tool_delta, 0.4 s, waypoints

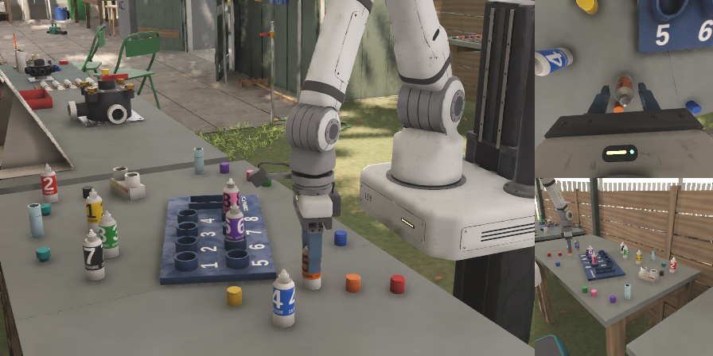R 70 488 1036, 0 100 1, -10 -1 100, 52. Base. Camera 1383, 0 32 95, 100 1 0

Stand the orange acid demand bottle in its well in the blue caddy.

R501500506500500500476 B500500500
